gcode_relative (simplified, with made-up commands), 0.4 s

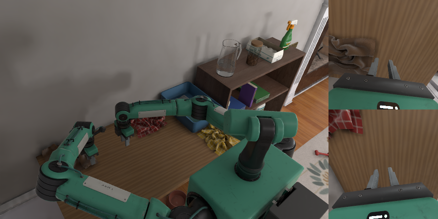R 673 81 109, 1 0 -100, -100 0 -1, 28. L 674 274 105, 0 -1 -100, -100 0 0, 28. Base. Camera -157 535 1158, 57 -49 -66, -62 -78 4

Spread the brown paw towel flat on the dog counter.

T1 G91 G1 X0.7 Y-0.9 Z0.1 A0.2 B0.0 C0.0 S28.5
T2 G91 G1 X0.5 Y-1.3 Z0.4 A0.2 B0.0 C0.0 S28.5
M100 (base) 7.1 55.0 0.0
